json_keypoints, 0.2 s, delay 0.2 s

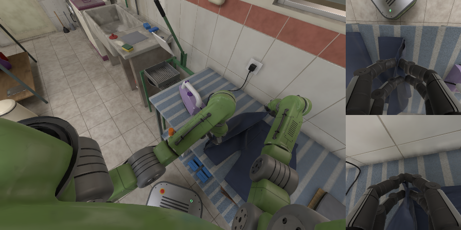R 691 -409 937, 60 -18 -78, -59 -76 -28, 0, tips 18 -2 146, 18 6 148, -18 15 145, -18 -2 146. L 405 -94 979, 9 -14 -99, 61 79 -6, 0, tips 18 -3 144, 18 -19 144, -18 -3 146, -18 11 146. Base. Camera 101 18 1546, 53 15 -83, 27 -96 0
{"right": {"points": [619.3, -387.0, 1030.3, 697.3, -401.2, 939.7, 685.5, -416.4, 934.1], "thumb": [18.2, -2.3, 146.5], "index": [18.4, 6.5, 147.9], "middle": [-18.4, 14.8, 145.4], "ring": [-18.4, -2.0, 145.8]}, "left": {"points": [394.9, -77.3, 1097.0, 411.3, -86.2, 978.1, 399.0, -102.0, 979.3], "thumb": [18.2, -3.2, 144.1], "index": [18.4, -19.0, 144.3], "middle": [-18.4, -3.3, 145.9], "ring": [-18.4, 10.9, 146.3]}, "base": [0.0, 0.0, 0.000]}

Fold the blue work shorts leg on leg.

{"right": {"points": [595.7, -417.7, 1043.3, 678.2, -428.3, 956.2, 666.6, -443.0, 949.3], "thumb": [18.2, 27.7, 125.5], "index": [18.4, -38.3, 112.3], "middle": [-18.4, -26.5, 119.1], "ring": [-18.4, 36.1, 114.1]}, "left": {"points": [369.7, -104.4, 1126.2, 389.1, -116.9, 1008.1, 376.9, -132.7, 1009.4], "thumb": [18.3, -26.8, 126.5], "index": [18.4, 18.5, 123.3], "middle": [-18.4, 36.9, 113.6], "ring": [-18.4, -31.2, 115.9]}}
